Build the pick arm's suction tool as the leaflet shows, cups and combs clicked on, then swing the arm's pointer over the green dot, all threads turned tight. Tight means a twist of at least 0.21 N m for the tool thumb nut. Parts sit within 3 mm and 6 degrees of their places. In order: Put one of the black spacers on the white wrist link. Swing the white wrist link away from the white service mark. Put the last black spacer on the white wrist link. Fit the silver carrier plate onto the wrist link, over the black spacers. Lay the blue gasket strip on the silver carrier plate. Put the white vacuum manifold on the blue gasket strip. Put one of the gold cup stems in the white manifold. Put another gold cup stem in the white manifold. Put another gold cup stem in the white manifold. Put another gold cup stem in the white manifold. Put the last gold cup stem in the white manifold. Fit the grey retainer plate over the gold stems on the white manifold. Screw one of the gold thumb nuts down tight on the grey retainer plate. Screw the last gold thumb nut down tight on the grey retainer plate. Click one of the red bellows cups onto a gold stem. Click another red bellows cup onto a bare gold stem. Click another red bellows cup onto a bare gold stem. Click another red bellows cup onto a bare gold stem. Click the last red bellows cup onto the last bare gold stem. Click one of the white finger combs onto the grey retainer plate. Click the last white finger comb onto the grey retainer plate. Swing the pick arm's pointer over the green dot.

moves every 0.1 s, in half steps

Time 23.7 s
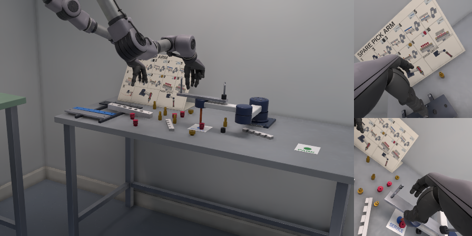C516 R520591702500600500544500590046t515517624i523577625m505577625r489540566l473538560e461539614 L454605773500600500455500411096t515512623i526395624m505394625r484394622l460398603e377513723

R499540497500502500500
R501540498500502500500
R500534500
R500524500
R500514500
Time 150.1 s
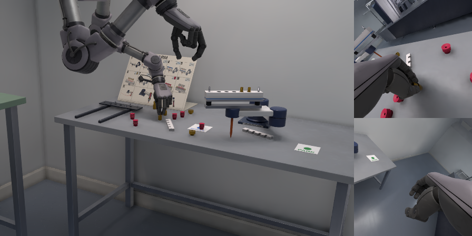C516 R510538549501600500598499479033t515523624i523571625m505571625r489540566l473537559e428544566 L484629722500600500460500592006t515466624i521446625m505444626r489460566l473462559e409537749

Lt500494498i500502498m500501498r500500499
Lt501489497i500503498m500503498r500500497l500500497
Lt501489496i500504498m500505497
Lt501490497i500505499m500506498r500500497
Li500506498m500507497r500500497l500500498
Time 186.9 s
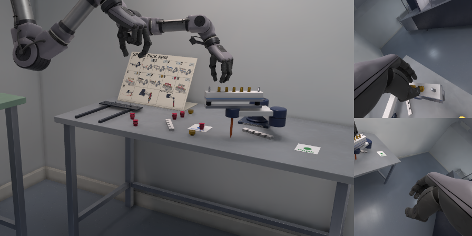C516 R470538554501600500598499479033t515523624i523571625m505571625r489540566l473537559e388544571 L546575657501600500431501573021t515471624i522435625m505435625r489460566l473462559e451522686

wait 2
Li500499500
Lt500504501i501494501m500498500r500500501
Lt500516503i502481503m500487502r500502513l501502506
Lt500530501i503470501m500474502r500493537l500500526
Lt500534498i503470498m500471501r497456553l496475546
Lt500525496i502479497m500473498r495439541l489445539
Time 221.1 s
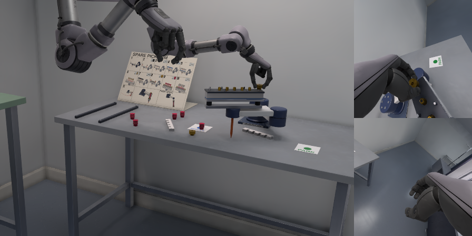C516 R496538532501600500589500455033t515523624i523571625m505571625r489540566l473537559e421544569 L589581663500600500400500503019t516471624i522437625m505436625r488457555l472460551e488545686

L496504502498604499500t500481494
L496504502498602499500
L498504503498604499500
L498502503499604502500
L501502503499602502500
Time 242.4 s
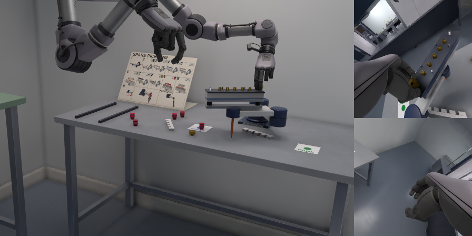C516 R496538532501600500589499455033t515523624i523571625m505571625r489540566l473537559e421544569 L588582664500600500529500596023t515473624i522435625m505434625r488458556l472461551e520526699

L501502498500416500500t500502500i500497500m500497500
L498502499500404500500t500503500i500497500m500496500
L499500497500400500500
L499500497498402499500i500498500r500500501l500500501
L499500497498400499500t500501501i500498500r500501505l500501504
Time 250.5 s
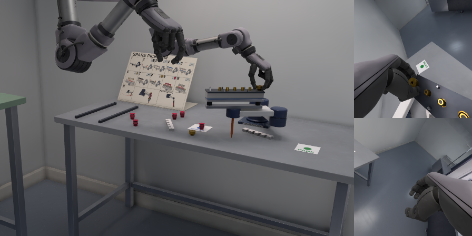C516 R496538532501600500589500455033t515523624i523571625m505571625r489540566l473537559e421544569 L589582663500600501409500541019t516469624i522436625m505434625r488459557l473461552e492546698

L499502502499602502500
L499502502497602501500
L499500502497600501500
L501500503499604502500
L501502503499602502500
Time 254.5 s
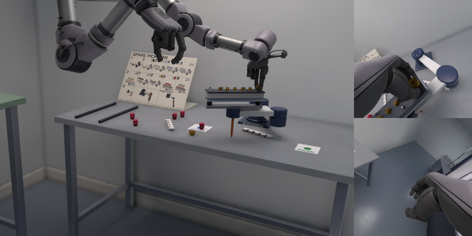C516 R496538532501600500589499455033t515523624i523571625m505571625r489540566l473537559e421544569 L589582664500600500496500400024t515473624i522433625m505434625r489460566l473463559e513523666

Lt500502500i500504500m500505500
Lt501492498i500502499m500503499
Lt503475492i499509497m500509496r500500498l500499498
Lt504469489i499512496m500511494r500500497l500500497
L501500498500508500500m500512494
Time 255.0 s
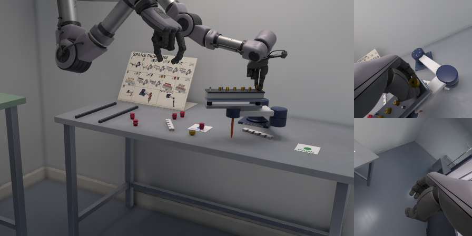C516 R496538532501600500589499455033t515523624i523571625m505571625r489540566l473537559e421544569 L589582663500600500496500400019t514470624i522435625m505437625r489460564l473462557e513523666

L503500499500542500500i499515495m500513494r500500497l500500498
L501500498498580499500r500500497l500500498
L498502499498600499500t504469487i499517495m500515494l500500498
L498502499501604498500t505465484i498519493m500517492r500500497l500500498
L499502497501602498500t505462481i498521492m500519491l500499498
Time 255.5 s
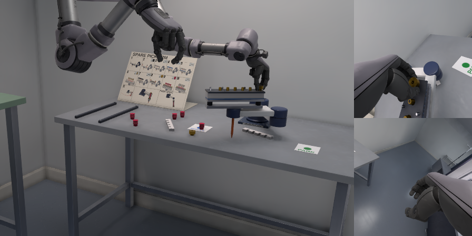C516 R496538532501600500589500455033t515523624i523571625m505571625r489540566l473537559e421544569 L589583663500600500426500433018t514469624i522435625m505437625r489460559l473462554e496538674

L499502497500602500500t506463482m500518491r500499497l500499498
L497500498498604499500t506464483l500499498
L497500498498604499500t506465484i498520493m500518492
L497502498498602499500t506467485i498519493m500517492r500499499l500499499
L497502498497600501500t506468486i499518494m500516493
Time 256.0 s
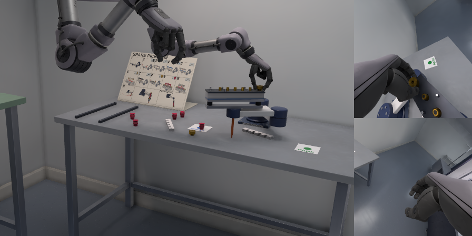C516 R496538532501600500589500455033t515523624i523571625m505571625r489540566l473537559e421544569 L589583664500600500402500521018t514469624i522435625m505436625r488458557l472461551e488546690

L497502498499602502500t506469487r500499499l500499499
L495502497499604502500t506470487i499517494m500515493r500499499
L495502497499600502500t505471488
L495502497499602502500
L497502498497602501500m500514494
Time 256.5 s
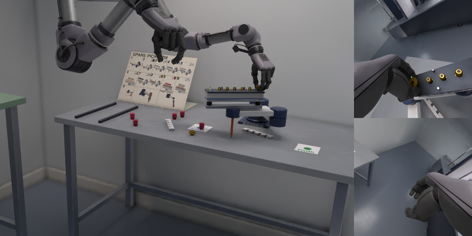C516 R496538532501600500589499455033t515523624i523571625m505571625r489540566l473537559e421544569 L589583664501600501462499593019t514470624i522435625m505437625r488457556l472460551e502541705

L497502498496600502500t505470488
L497500498499586502500
L497500498499570502500t504472489i499515495m500512495
L496500500499552502500t503469488i499516495m500512495
L497500498500536500500t502470488
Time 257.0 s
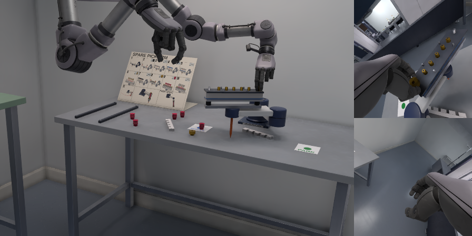C516 R496538532501600500589499455033t515523624i523571625m505571625r489540566l473537559e421545569 L589583664500600499528501596019t517470624i522434625m505438625r488457556l472460551e519527700

L498500499500520500500
L498502499500512500500t501471488
hold
Lt500472489m500511495
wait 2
Lt499485496i499508498m500506498
Lt501500500i500501500m500501500
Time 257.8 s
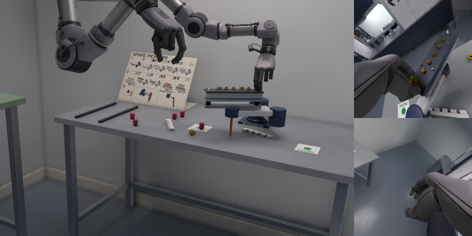C516 R496538532501600500589499455033t515523624i523571625m505571625r489540566l473537559e421544569 L589583664500600499535501594019t517470624i522434625m505438625r488457556l472460551e522524697

Lt500501500i500499500m500499500
hold
Lt499499500i500499500m500499500
Lt499500500i500499500m500498500
Lt500504500i500495500m500494500r500500501
Lt499505499m500492500r500502505l500501504
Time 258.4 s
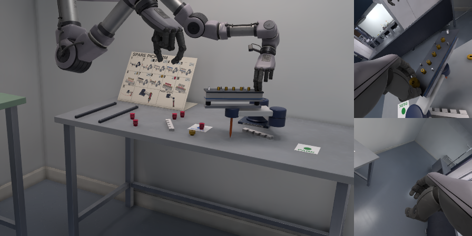C516 R496538532501600500589499455033t515523624i523571625m505571625r489540566l473537559e421544569 L589583664500600499535500594024t517473625i522432626m505436625r488457556l472460551e522524697

L500500500t498505499i500497500m500494500r500503506l501503505
Lm500498500r500502507l501502506
Lt499500500i500501500r500501505l500501505
Lr500500504
Ll500500502
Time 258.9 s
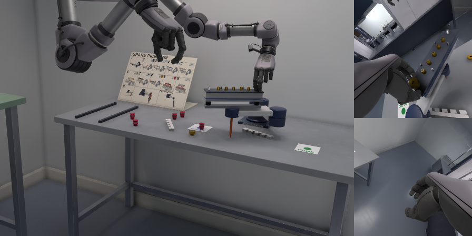C516 R496538532501600500589499455033t515523624i523571625m505571625r489540566l473537559e421544569 L588583664500600499535500594034t515478624i523429625m505429625r489460564l473463558e522524697

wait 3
L499500502
L496500502502494501500
L497500501502456501500
L498502499500416500500
L493502500500396500500
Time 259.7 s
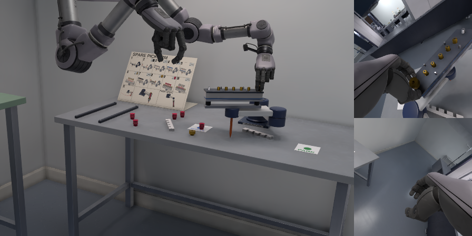C516 R496538532501600500589499455033t515523624i523571625m505571625r489540566l473537559e421544569 L589583664500600501513499599033t515477624i523430625m505429625r489460566l473463559e514532703

L496500500498400499500
L499500497497438498500
hold
hold
Li500502500m500501500
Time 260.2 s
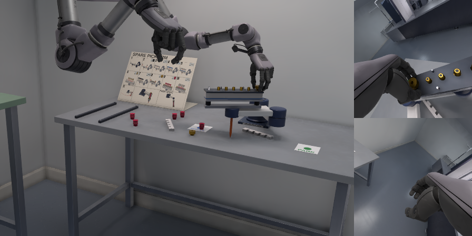C516 R496538532501600500589499455033t515523624i523571625m505571625r489540566l473537559e421544569 L588583664500600500457500591033t515477624i523430625m505429625r489460566l473463559e502540707

Lt500496500i500505500m500505500
Lt500493500i500505500m500508500
Lt500491501i499505500m500505500
Lt500497501i499506500m500499500
Lt500495499i500504499m500504499
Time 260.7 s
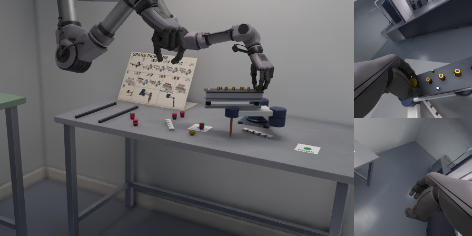C516 R496538532501600500589499455033t515523624i523571625m505571625r489540566l473537559e421544569 L588583664500600500458501591023t515472625i522434626m505434626r489460566l473463559e502540707

Lt502480493i499511496m500512495r500499498l500500498
Lt502477491i499512495m500514494r500500497
L500500500500502500500t503476491i499512496r500500497l500500497
L500500500500522500500t503474490i499513495m500514494r500500497
L499500502500544500500r500500497l500500498
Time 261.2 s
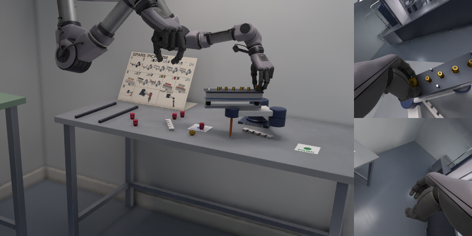C516 R496538532501600500589499455033t515523624i523571625m505571625r489540566l473537559e421544569 L588583664500600500469500595019t516470624i522437625m505435625r489460562l473463556e504540707

L499500502500554500500r500500497l500500498
L499498502500556500500t501473489i499514496m500515494r500499497l500500498
L499498502502558501500r500499497l500499498
L502500501502558501500t499471487i499516494m500516493l500499498
L500498500500550500500t499467485i499518493m500517492r500499498l500499498
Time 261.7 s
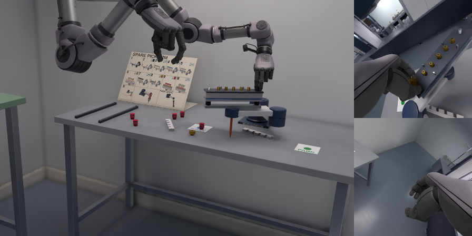C516 R496538532501600500589499455033t515523624i523571625m505571625r489540566l473537559e421545569 L588583664500600500520500598017t520469623i522437625m505437625r488459557l473462553e516530702

L499498502500536500500t498466484i499519493m500517492
L499498502500522500500t497466484r500499499l500499499
L500498500502512501500t496467484i499518493r500499499
L500498500502508501500t496469486i499517494m500516493l500499499
L500498500500504500500t495470486i499516494m500515493l500499499
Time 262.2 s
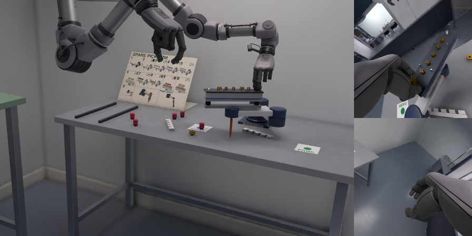C516 R496538532501600500589499455033t515523624i523571625m505571625r489540566l473537559e421544569 L588583664500600500535500594017t520469623i522437625m505437625r488457556l472460551e521525698

Lt495471487
Lt494472488i499515495m500514494
Lt494473488
Lt493473488i499514495
Lt496480493i499511497m500510496
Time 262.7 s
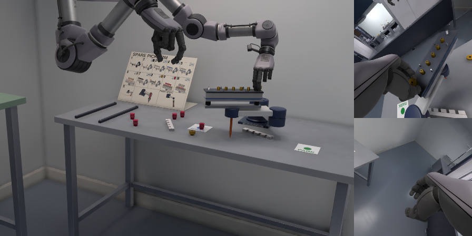C516 R496538532501600500589500455033t515523624i523571625m505571625r489540566l473537559e421544569 L588583664500600500534500594017t519469623i522437625m505436625r488457556l472460551e521526698

Lt498493498i500504499m500504499
Lt501500500i500499500m500500499
Lm500499500
Lt499500500i500499500
Lt499500500i500499500m500499500
L500500500t499502500i500497500m500497500
Lt498506500i500495500m500494500r500501503l500501502
Lt496507500r500501505l500501504
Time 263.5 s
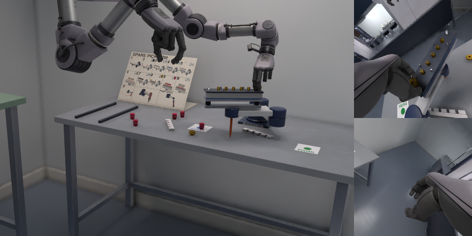C516 R496538532501600500589499455033t515523624i523571625m505571625r489540566l473537559e421544569 L588583664500600500535500594026t519473624i522432625m505431625r488457556l472460551e521525698

Lt496504500m500498500r500501505l500501504
Lr500501506l500501505
Lt499499500r500501505l500501504
Lr500501504l500501504
hold
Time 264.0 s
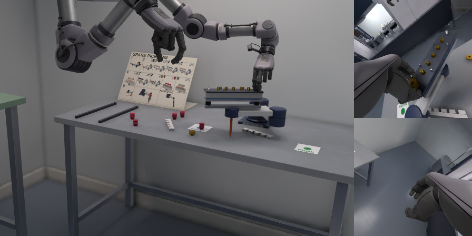C516 R496538532501600500589499455033t515523624i523571625m505571625r489540566l473537559e421544569 L588583664500600500535500594032t516477624i523430625m505429625r489459565l473462559e521525698

hold
L500500500500466500500
L500500500500434500500
L495504501499422502500
L498502499500424500500
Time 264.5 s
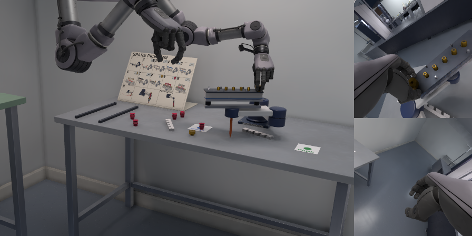C516 R496538532501600500589500455033t515523624i523571625m505571625r489540566l473537559e421544569 L587583664500600500490500600032t516477624i523430625m505429625r489460565l473462559e512534705

L499500497498452499500
hold
hold
Li500502500m500502500
L499500502t499496500i500505500m500505500
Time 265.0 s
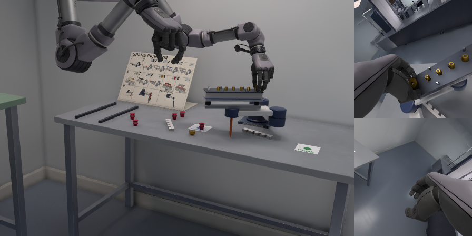C516 R496538532501600500589499455033t515523624i523571625m505571625r489540566l473537559e421544569 L587583664500600499476501597031t516476624i522431625m505430625r489460565l473462559e506538707

Lt499492500
Lt500496500i500505500m500505500
Lt500501500i500505500m500501500
Lt501493498i500504499m500504498
Lt502476492i499511496m500511495r500500498l500500498
Lt503470489i499513495m500514494r500500497
L500500500500504500500l500500497
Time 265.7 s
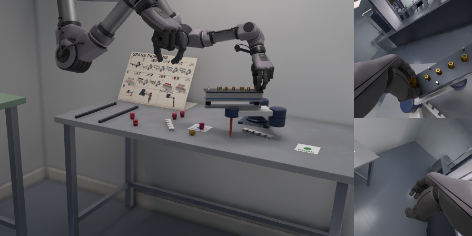C516 R496538532501600500589500455033t515523624i523571625m505571625r489540566l473537559e421544569 L587583664500600499477501597020t514471624i522436625m505435625r489460564l473462558e506538707

L500500500500524500500i499514495r500500497
L500500500500544500500t504472489i499515495m500514494r500500497l500500498
L500500500500558500500t504470488i499516495m500515494l500500498
L499500502500562500500t502467486i499518494m500517493r500499497l500500498
L500500500502550501500t501464483i498519493m500519492l500499498
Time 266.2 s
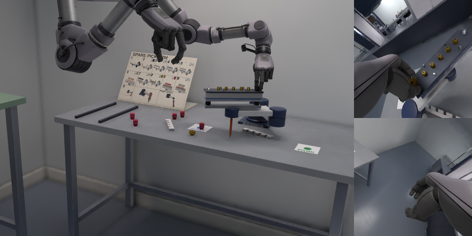C516 R496538532501600500589499455033t515523624i523571625m505571625r489540566l473537559e421545569 L587583664500600499516501599017t519469623i522437625m505435625r488459560l473462554e516531702

L500498500502534501500m500519491r500499497l500499498
L500498500500522500500t498465483l500499498
L500500500500514500500t497466484m500517492r500499498l500499498
Lt496468484i499518493
Lt495469486i499517494m500516493r500499499l500499499
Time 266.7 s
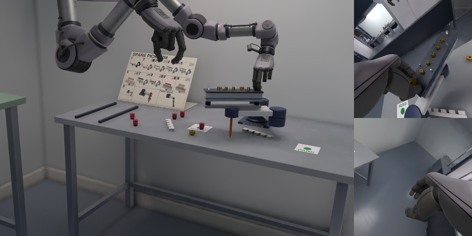C516 R496538532501600500589499455033t515523624i523571625m505571625r489540566l473537559e421544569 L587583664500600500534500594016t520468623i522437625m505436625r488457556l472460551e521526698

Lt494471487i499516494m500515493
Li499515494
Lt493472488m500514494
Lt493473488i499514495
Lt494479492i499511496m500511495
Lt498493498i500504499m500504499
Lt501500500i500499500m500501500
Lt500501500m500499500
Li500499500
Lt499500500m500499500
Lt499502500i500497500m500497500
